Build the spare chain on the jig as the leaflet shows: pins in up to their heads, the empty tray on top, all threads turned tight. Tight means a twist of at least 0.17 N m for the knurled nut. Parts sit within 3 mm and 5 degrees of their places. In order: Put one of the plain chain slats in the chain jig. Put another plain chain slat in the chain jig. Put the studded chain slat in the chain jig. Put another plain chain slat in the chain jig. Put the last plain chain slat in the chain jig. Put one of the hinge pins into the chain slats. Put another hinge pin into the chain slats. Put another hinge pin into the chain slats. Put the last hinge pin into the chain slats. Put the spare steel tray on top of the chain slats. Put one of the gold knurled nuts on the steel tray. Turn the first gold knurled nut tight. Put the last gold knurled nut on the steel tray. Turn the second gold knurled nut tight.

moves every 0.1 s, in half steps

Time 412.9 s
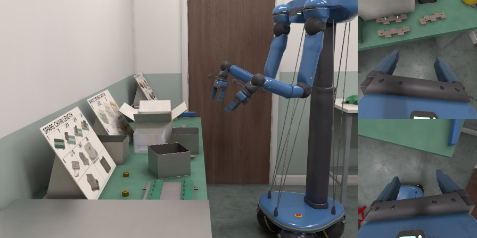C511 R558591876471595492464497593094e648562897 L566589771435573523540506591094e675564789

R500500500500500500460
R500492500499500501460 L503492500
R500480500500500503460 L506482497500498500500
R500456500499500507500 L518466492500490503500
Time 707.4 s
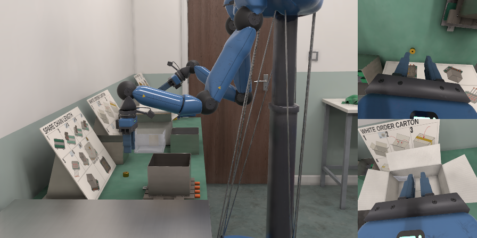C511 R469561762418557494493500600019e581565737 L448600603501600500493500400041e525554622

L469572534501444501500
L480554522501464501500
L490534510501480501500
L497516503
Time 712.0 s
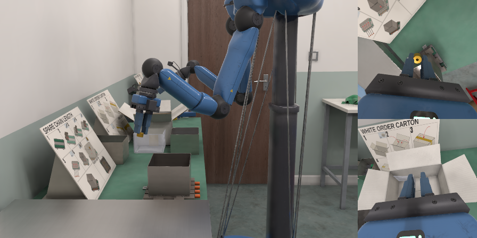C511 R469561762418557494493500600019e581565737 L463575578480597487577524559022e536558617

L550512432514416508500
L550522435516416504500
L550530437517416499500
L548538443520422497500
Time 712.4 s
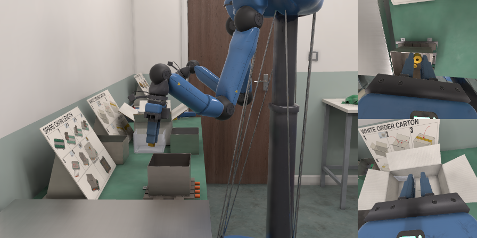C511 R469561762418557494493500600019e581565737 L475581562487598488516514598022e540559613

L542546452518430495500
L530556465514448491500
L519562480512468490500
L510560493510486490500
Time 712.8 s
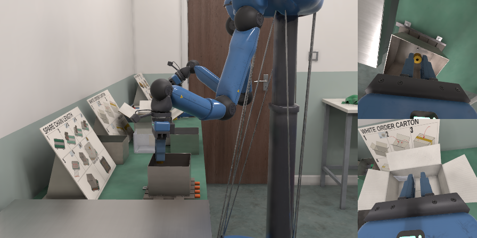C511 R469561762418557494493500600019e581565737 L481592555495600496483503599022e540558609

L504552501508496491500
L503536503505500494500
L501518501
L500506500
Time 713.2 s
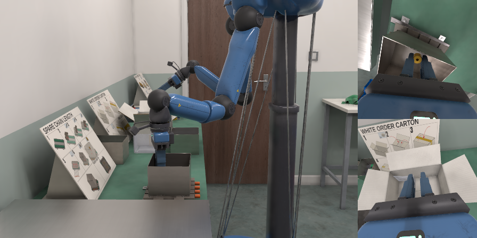C511 R469561762418557494493500600019e581565737 L482601555500600500481500598022e540557608

hold
hold
L500506500
L500514500
L500524500
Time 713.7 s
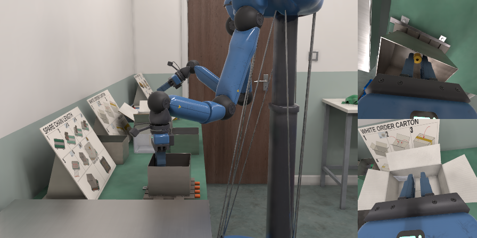C511 R469561762418557494493500600019e581565737 L482603555500600500482500598022e540557608

L499532501
L500536503
L500532500
L500524500
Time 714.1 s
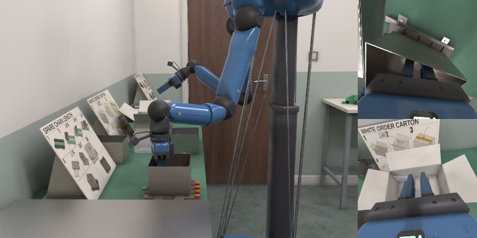C511 R469561762418557494493500600019e581565737 L482609555500600500482500598022e541558609

L500516500
L500510500
L500504500
hold
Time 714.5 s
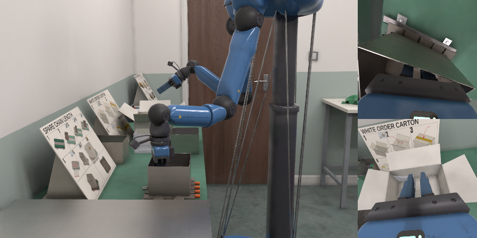C511 R469561762418557494493500600019e581565737 L482613555500600500482500598022e541558609

hold
L500504500500544500500
L500504500499588501500
L500504500499600501500
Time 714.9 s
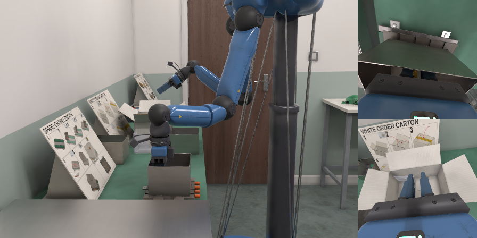C511 R469561762418557494493500600019e581565737 L482613555500600500505500600022e541558609

L500504500499602499500
L500502500499602499500
L500502500500602500500
L500502500500604500500
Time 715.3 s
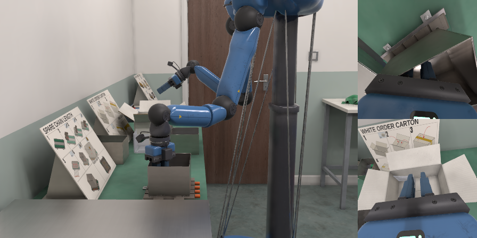C511 R469561762418557494493500600019e581565737 L482613555500600500573500568022e541558609

L500502500500604500500
L499502499500602500500
L499502499500602500500
L499502499500604500500
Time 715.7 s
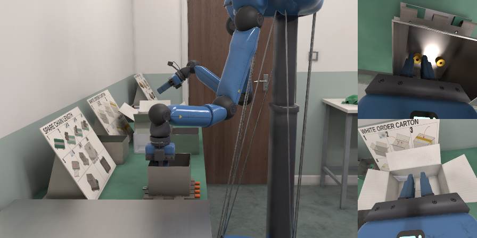C511 R469561762418557494493500600019e581565737 L482613556500600500599500486022e541558609

L499502499500604500500
L499502499500604500500
L499502499500602500500
L499502499499602499500
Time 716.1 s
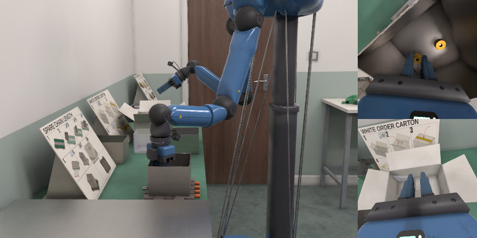C511 R469561762418557494493500600019e581565737 L482613555500600500560500420022e541558609

L497502500499604499500
L497502500500604500500
L497502500500602500500
L497502500500602500500
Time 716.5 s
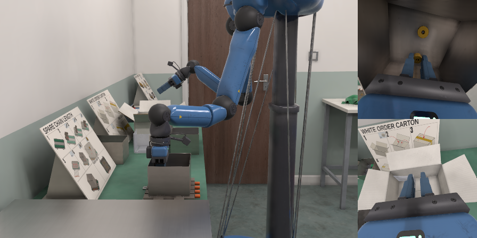C511 R469561762418557494493500600019e581565737 L482613555500600500485500401022e541558609

L497502500500604500500
L497502500500604500500
L497502500500602500500
L499502501500604500500
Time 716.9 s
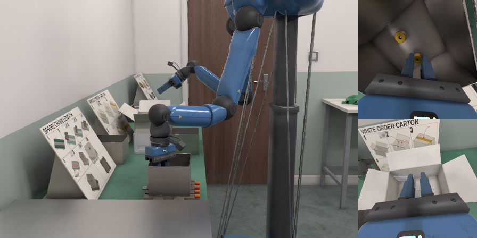C511 R469561762418557494493500600019e581565737 L482613555500600500420500440022e541558609

L499502501500604500500
L499502501500604500500
L499502501500602500500
L499502501500602500500
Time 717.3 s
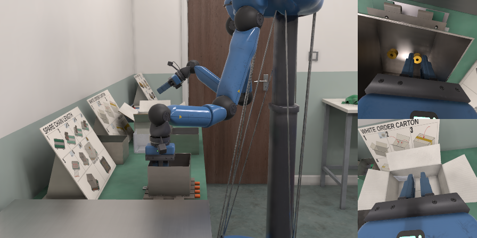C511 R469561762418557494493500600019e581565737 L482613555500600499401500515022e541558609

L499502501500596500500
L499502501500560500500
hold
L499502501500504500500
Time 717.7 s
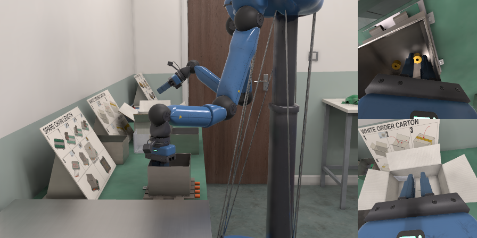C511 R469561762418557494493500600019e581565737 L482613555500600500418500557022e541558609

hold
L499502501500500500510
L499502501500500500508
hold
hold
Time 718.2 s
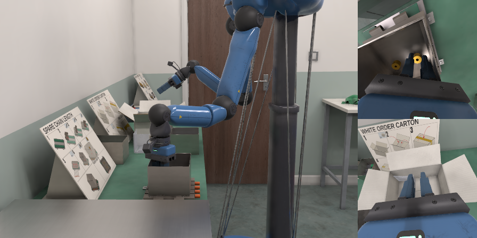C511 R469561762418557494493500600019e581565737 L482613555500600500418500558022e541558609

hold
hold
L496500502501498499500
L497500503501486499500
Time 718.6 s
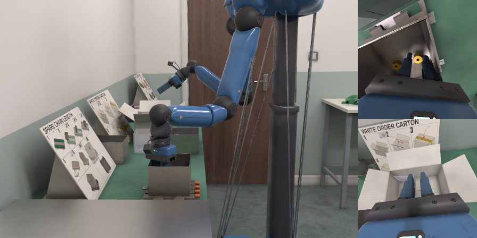C511 R469561762418557494493500600019e581565737 L482613555499600500418500557029e541558609

L496500502499466499500
L496500499499434499500
L496500496500408500500
L496500496500396500500
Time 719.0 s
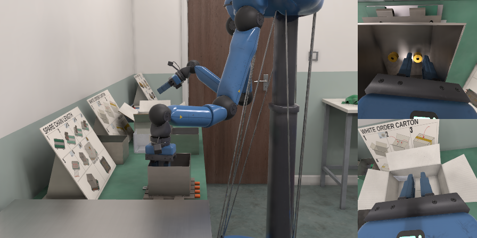C511 R469561763418557494493500600019e581565737 L482613556500600500401500514030e541558609

L499500499500394500500
L497498500500394500500
L496498499500394500500
L494498497500394500500
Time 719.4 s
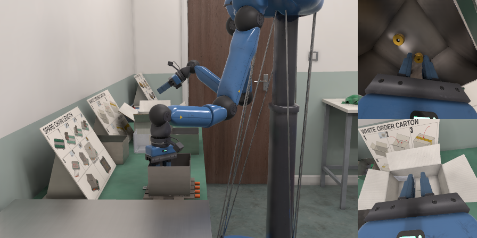C511 R469561763418557494493500600019e581565737 L482613556500600500422500437030e541558609

L497500497500394500500
L499502499500394500500
L500500500500394500500
L501498501500396500500
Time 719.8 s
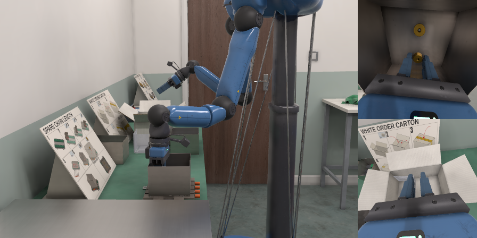C511 R468561762418557494493500600019e581565736 L481613555500600500493500400030e541558609

L503498500500396500500
L500498500500396500500
L500500500501394501500
L500500500501394501500
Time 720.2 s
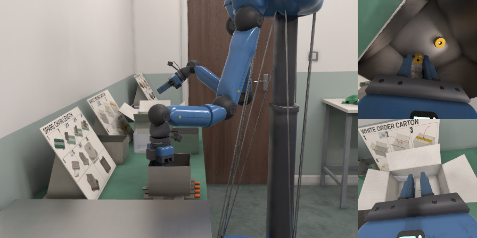C511 R469561762418557494493500600019e581565737 L482613556500600500567500426029e541558609

L499498499500394500500
L496498496500394500500
L494500497500394500500
L497502500500396500500
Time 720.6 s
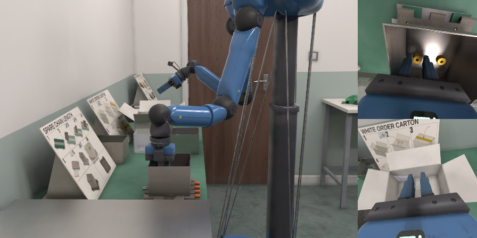C511 R469561762418557494493500600019e581565737 L482613555500600500600500499030e541558609

L500500500500396500500
L497498497500394500500
L496498496500394500500
L494500497500394500500
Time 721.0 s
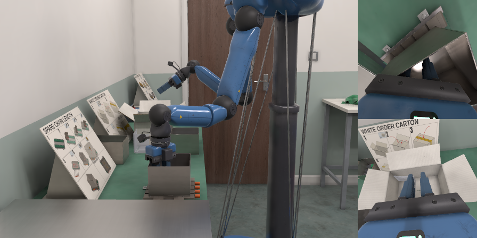C511 R469561763418557494493500600019e581565737 L482613556500600500577500564029e541558609

L499502499500394500500
L501500501500394500500
L503498503500394500500
L501498501500396500500
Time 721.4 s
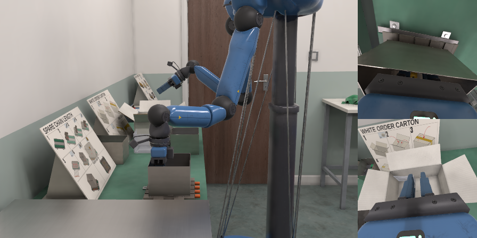C511 R469561762418557494493500600019e581565736 L481613555500600500495500600030e541558609

L500500500500404500471
L500500500500440500500
L500500500500480500500
hold
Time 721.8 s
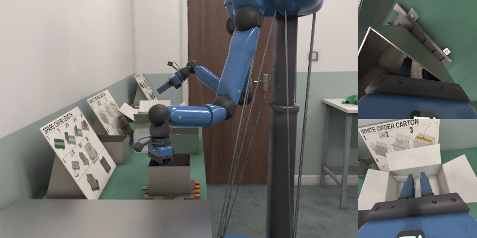C511 R469561762418557494493500600019e581565737 L482613556500600500451500587030e541558609

hold
L500498500500500500500
L500498500500508500500
L500498500500546500500
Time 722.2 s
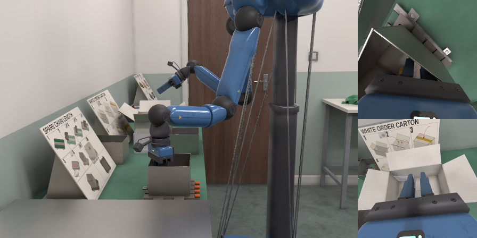C511 R469561762418557494493500600019e581565737 L482613555500600500453500588021e541558609

L500498500500586500500
L500498500500604500500
L500498500500608500500
L500498500500608500500
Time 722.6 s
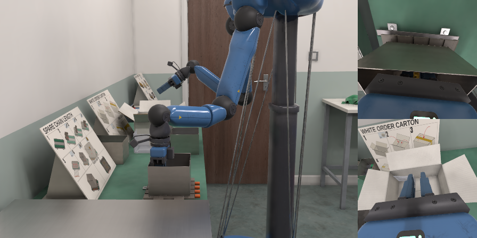C511 R469561762418557494493500600019e581565737 L482613555500600500525500597021e541558609

L500498500500608500500
L500498500500608500500
L500498500500608500500
L500498500500608500500
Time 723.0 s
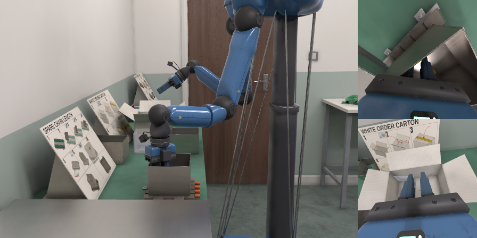C511 R469561762418557494493500600019e581565737 L482613555500600500588500547021e541558609

L500498500500608500500
L500498500500608500500
L500498500500608500500
L500498500500608500500
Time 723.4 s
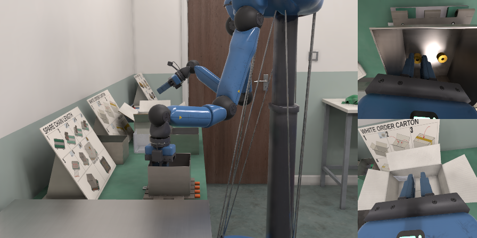C511 R469561762418557494493500600019e581565737 L482613555500600500597500476021e541558609

L500498500500608500500
L500498500500608500500
L499498501500608500500
L499498501500608500500
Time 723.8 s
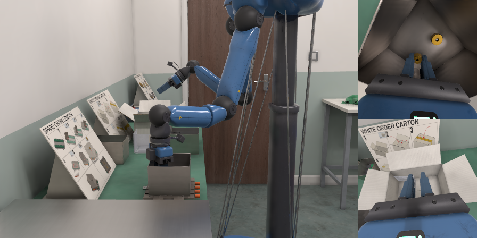C511 R469561762418557494493500600019e581565737 L482613555500600500547500412021e541558609

L499498501500608500500
L499498501500608500500
L499498501500608500500
L499498501500608500500
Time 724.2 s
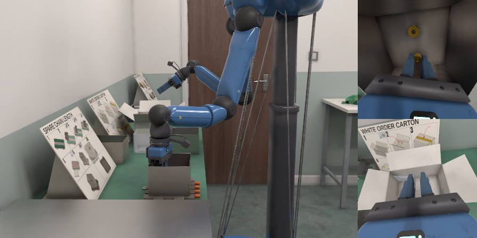C511 R469561762418557494493500600019e581565737 L482613555500600500466500406021e541558609

L499498501500608500500
L499498501500608500500
L499498501500608500500
L499498501500608500500
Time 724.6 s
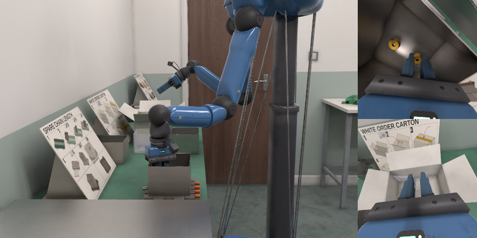C511 R469561762418557494493500600019e581565737 L482613555500600500404500472021e541558609

L499498501500608500500
L499498501500608500500
L499498501500600500500
L499498501500562500500
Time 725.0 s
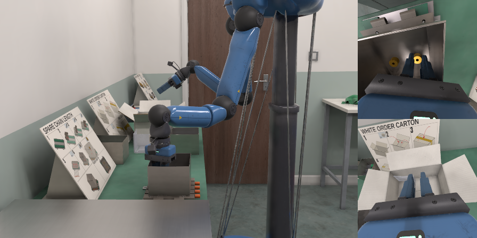C511 R469561762418557494493500600019e581565737 L482613555500600500413500550021e541558609

L499498501500522500500
hold
hold
L499498501500500500510
L499498501500500500509
